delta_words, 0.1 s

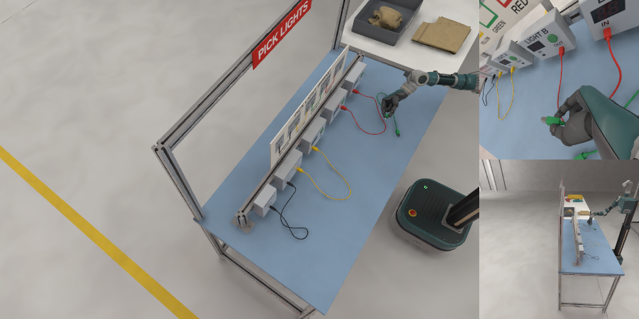R 625 1299 977, -29 34 -89, -73 52 44, 2, tips 16 35 124, 16 58 126, 6 45 63, -10 42 56, -22 42 51. Base. Camera 2252, -8 86 50, 100 9 0

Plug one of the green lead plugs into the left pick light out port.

R left 6 up 2 away 7 tipnear 5 cw 7 tipright 4 close 1t501508498i501491497m500500500r500500500l500500500 B500500500
